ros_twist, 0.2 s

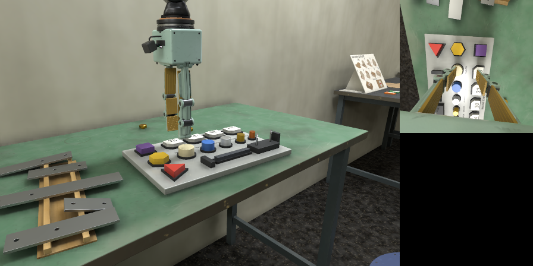R 794 -524 944, 0 -1 -100, -14 -99 0, 66. Base. Camera 1178 78 1153, -58 -76 -31, -80 61 0

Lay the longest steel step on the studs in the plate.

twist: {linear: {x: 0.012, y: 0.040, z: 0.001}, angular: {x: 0.00, y: 0.01, z: -0.06}}
gripper: {position: 0.066}
cmd_vel: {linear: {x: 0.000, y: 0.000}, angular: {z: 0.00}}
